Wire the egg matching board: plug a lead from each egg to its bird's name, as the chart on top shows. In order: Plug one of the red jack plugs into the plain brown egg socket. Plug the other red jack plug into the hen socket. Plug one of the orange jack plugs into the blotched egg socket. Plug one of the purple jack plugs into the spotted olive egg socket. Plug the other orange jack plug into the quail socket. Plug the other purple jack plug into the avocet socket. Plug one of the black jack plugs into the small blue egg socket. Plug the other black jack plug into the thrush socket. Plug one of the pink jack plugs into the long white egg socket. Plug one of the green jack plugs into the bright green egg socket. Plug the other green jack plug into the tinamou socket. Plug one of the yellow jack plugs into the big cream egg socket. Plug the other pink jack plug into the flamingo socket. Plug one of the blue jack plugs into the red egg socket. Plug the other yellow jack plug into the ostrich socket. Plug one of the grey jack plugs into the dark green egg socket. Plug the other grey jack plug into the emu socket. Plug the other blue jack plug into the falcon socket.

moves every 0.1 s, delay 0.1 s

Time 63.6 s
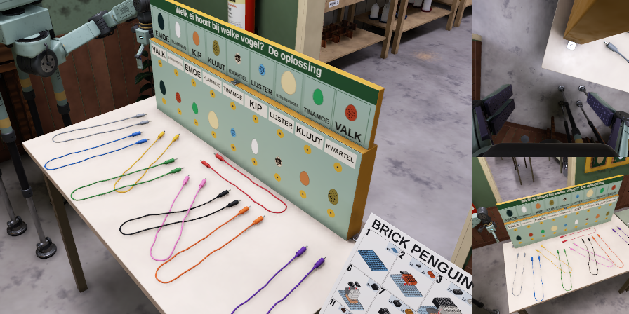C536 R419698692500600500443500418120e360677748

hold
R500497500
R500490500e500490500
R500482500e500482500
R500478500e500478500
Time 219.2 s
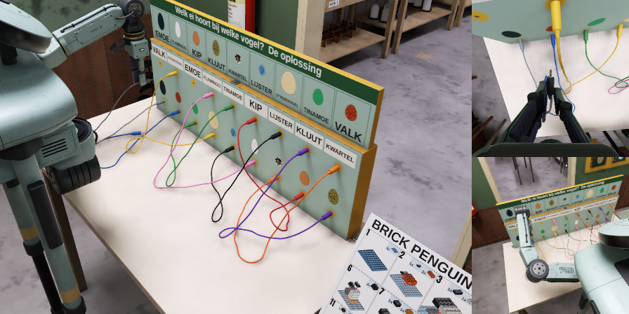C536 R423677612501600502553501415011e356643557

R548499477499493500500e525494511
R549503481500494500500e530500515
R546504487500495500500
R539505494500497499500
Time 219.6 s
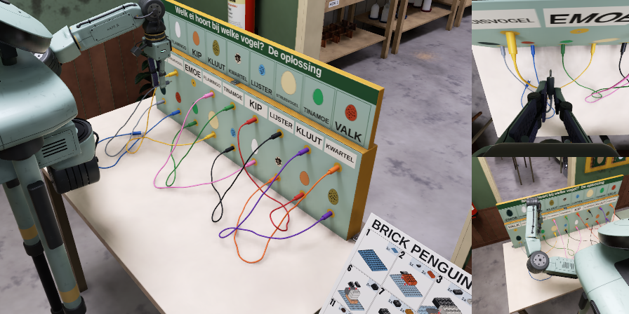C536 R444674600501600501562500422011e366640560

R530503500
R519503504
R509501503
R503501501500500500500
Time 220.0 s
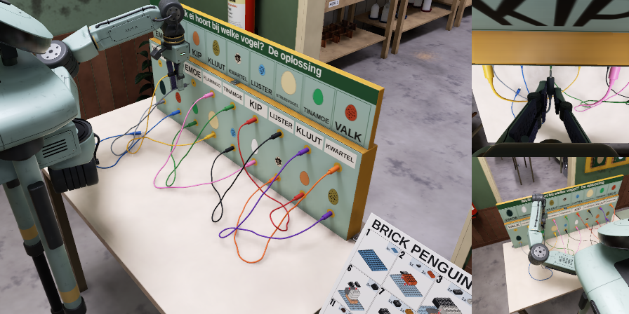C536 R457676599501600501564500423011e376640564

hold
hold
R502500502500499500500
R504500504
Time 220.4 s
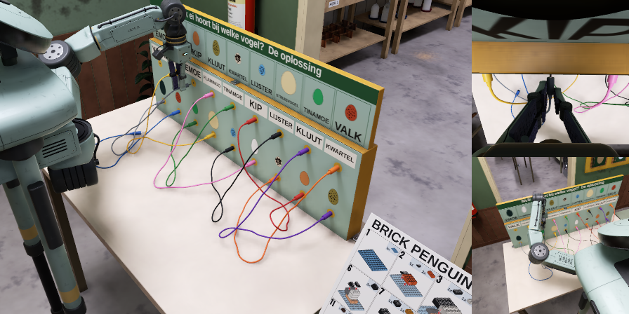C536 R458676599501600501564500423011e377641565

R506500505
R506500505
R505499504
R504499504501500499500
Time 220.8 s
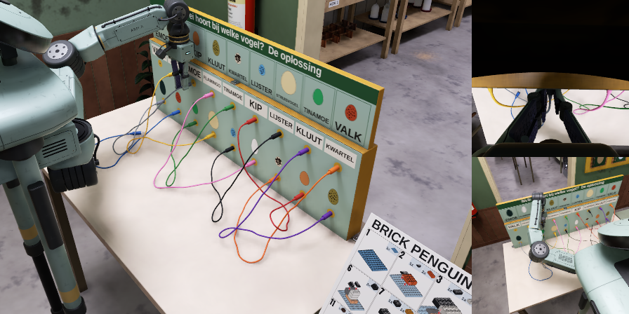C536 R460676601501600501565500424011e380641566

R505500504e503497500
R506500506
R507500506502500498500
R508500507
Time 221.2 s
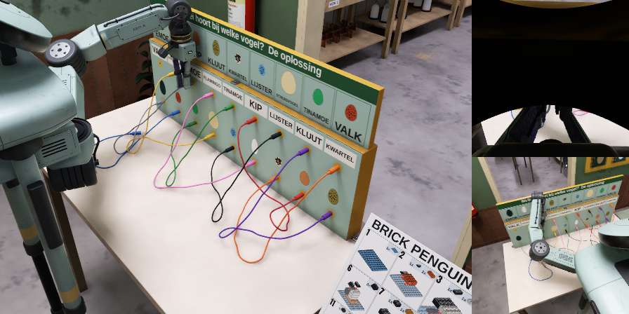C536 R461676602501600501565500424011e381640566

R508500506
R506500505
hold
hold
R502500502501500499500
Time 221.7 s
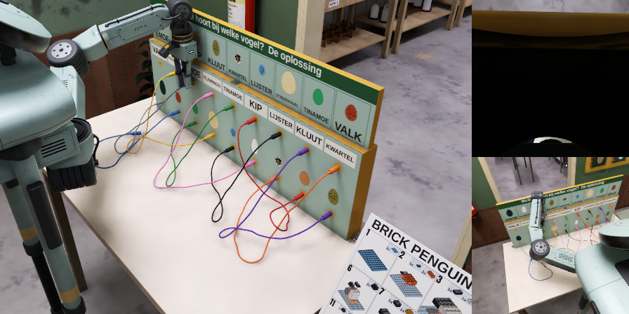C536 R462676603502600501565500424011e382641566

R499500500500500500500
R498500499
R499500499500500500515
R499500499
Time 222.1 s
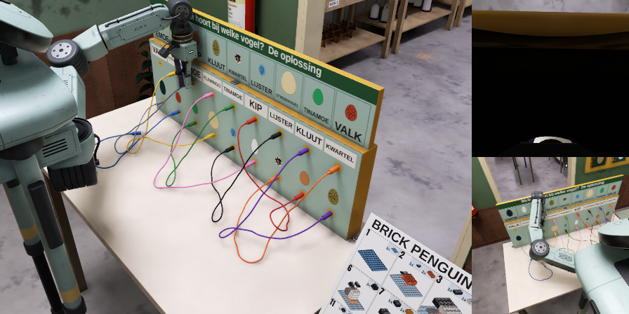C536 R462676603502600501565500424011e382640566

hold
hold
hold
hold
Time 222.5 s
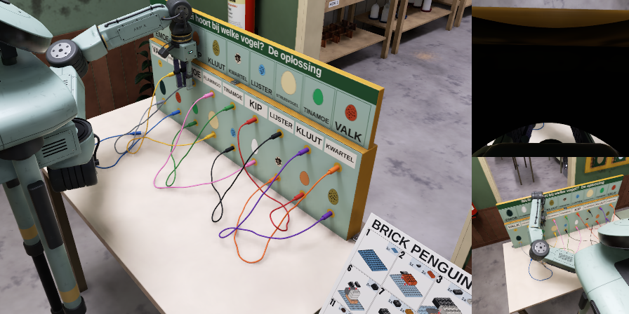C536 R462676603502600501565500424026e382641566

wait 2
R497492500
R492486500
R479485500500502500500e485492492
R465490502500504500500
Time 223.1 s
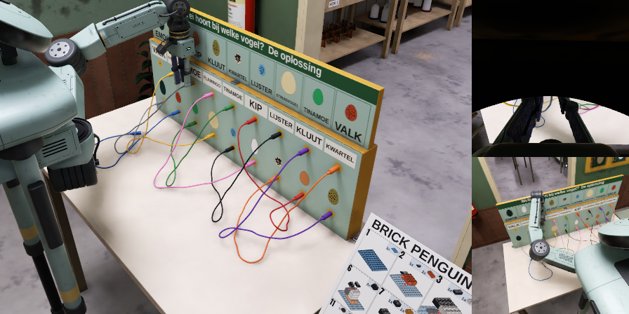C536 R460673602501600501565500424026e381640566

R453499503500508500500
R448510504500511500500
R446518506500512500500e457518489
R449523508500512500500e461518488
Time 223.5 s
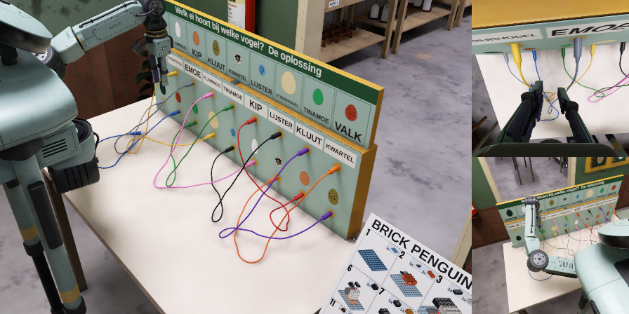C536 R439673604502600502555500416026e367641561

R456531511499513501500e468521490
R465539514499513501500e476517491
R478548517500513501500e484513494
R489552518500512500500e492518501
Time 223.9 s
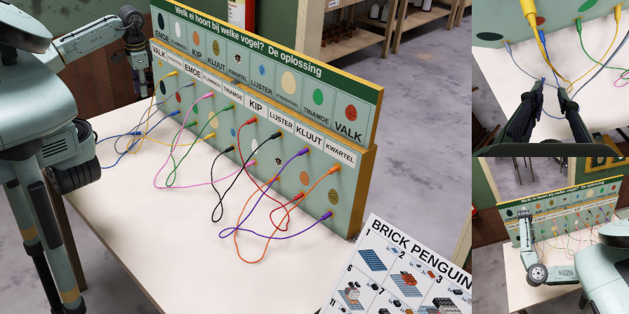C536 R422687609502600500538500408026e352649557

R501554517500512500500e500525508
R507554516500512500500e505528511
R510548512501510500500
R508541508501507500500
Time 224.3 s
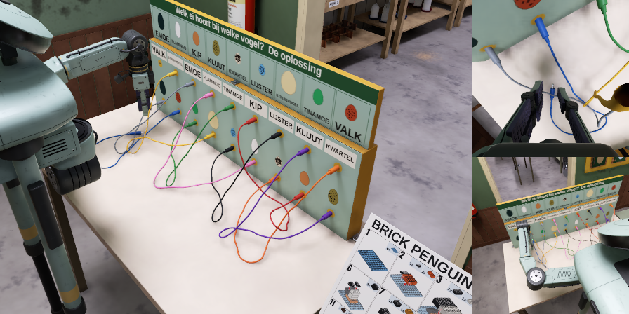C536 R423710616502600500521499402026e351659559

R502533503501504500500
R494524499
R484514494e484505490
R477505490e480500486
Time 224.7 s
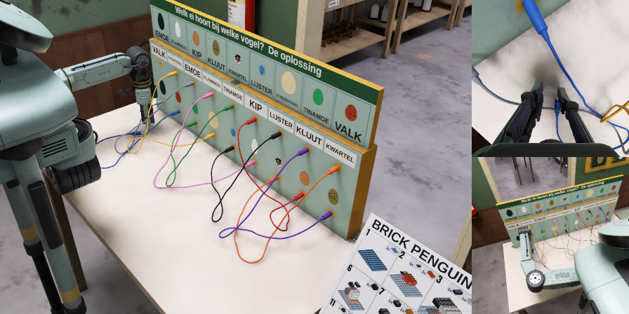C536 R423722617502600500516500401026e351667561

R474500488e479498484
R475500488
R480499491
R485499493
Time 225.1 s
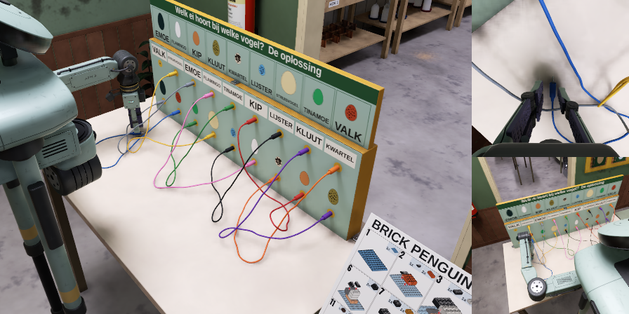C536 R412723612502600501516501401026e343667554

R492500496
hold
hold
R500504500499501500500
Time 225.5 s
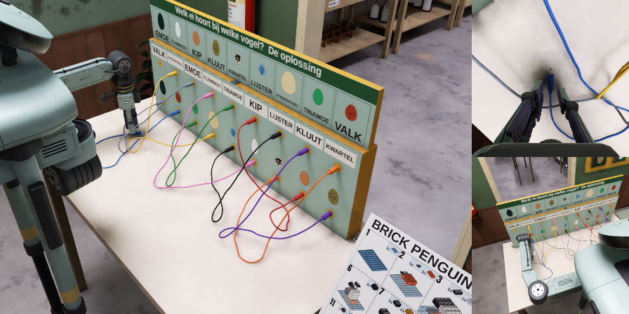C536 R409723611502600501516500401026e339668552

R500507500
R500510500500501501500
R500509500
R500507500
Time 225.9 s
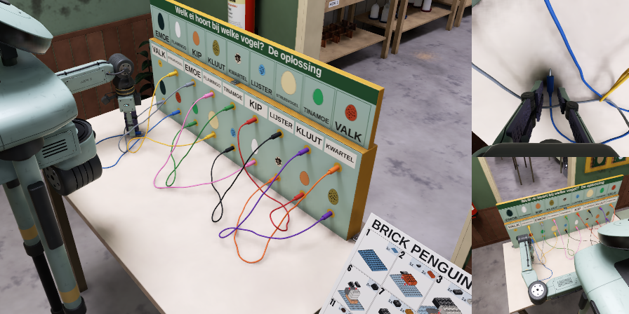C536 R409726611501600500515500401026e340669552

R500505500500500500474
R500503500
hold
hold
